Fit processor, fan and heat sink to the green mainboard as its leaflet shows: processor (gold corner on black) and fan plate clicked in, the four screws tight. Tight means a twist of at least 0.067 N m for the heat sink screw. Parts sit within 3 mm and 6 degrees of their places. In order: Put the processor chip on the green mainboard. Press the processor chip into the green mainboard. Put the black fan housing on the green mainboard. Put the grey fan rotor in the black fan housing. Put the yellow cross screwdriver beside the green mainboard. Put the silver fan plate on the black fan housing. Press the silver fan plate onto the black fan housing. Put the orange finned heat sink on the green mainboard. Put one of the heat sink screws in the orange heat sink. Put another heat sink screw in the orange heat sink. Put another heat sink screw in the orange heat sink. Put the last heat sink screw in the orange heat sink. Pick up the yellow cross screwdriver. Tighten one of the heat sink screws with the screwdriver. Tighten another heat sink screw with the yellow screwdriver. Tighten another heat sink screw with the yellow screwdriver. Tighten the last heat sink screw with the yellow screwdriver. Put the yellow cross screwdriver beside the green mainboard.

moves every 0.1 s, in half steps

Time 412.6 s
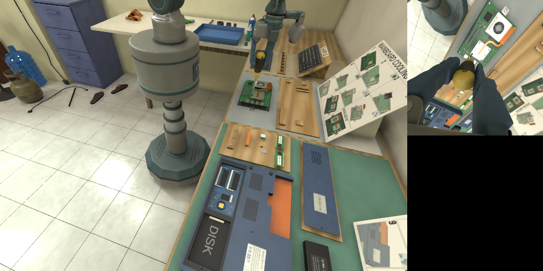C546 R564594439499600500599501489032e509458470

R497500489501628498500
R495500490500628500500
R492500490500628500500
R488500493500626500500
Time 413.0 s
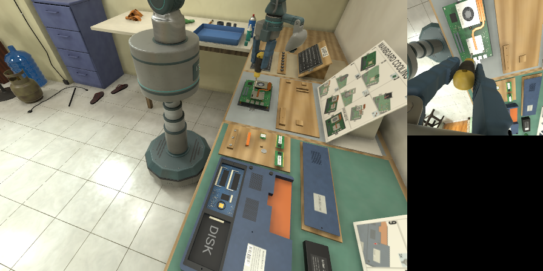C546 R563594437500600501555501417032e509459469

R485500493500626500500
R485500498500628500500
R484500500502620501500
R489494503502578501500
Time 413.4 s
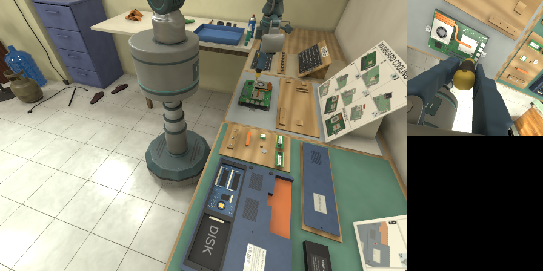C546 R561594435500600500475500403032e507458468

R495490504502524501500
R503488507502458501500
R509492505500408500500
R510494506500380500500
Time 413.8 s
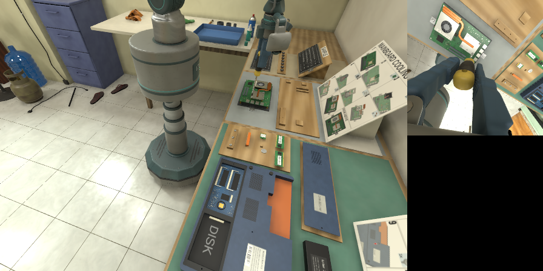C546 R562593436500600500511501401032e507458469

R509496508500374500500
R507496511501374498500
R505498515499374497500
R502498515499374497500
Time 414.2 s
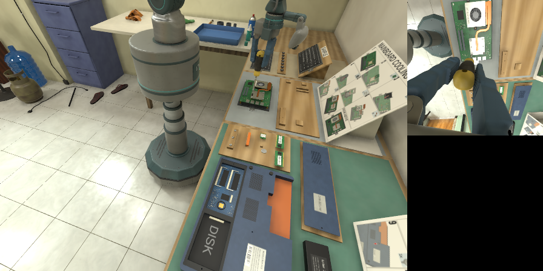C546 R563593438500600500583500445032e508458470

R500496516500374500500
R498496515500374500500
R496496514500374500500
R492498514500374500500
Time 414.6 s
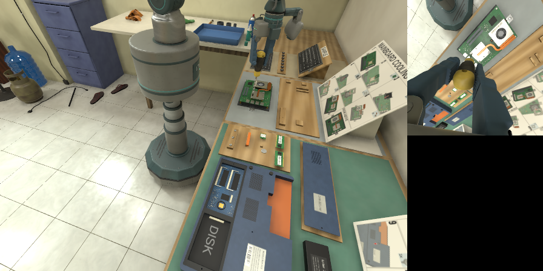C546 R563593440500600500596500529032e508457471

R488498512500374500500
R487498511500374500500
R486496508500374500500
R485496502500374500500
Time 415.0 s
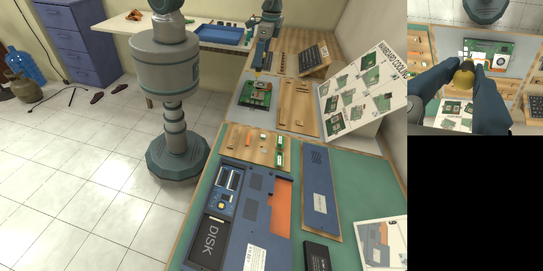C546 R561593442500600501539499592032e506456472

R484498500499374502500
R485498498499374502500
R486496496499374502500
R488496493500374500500
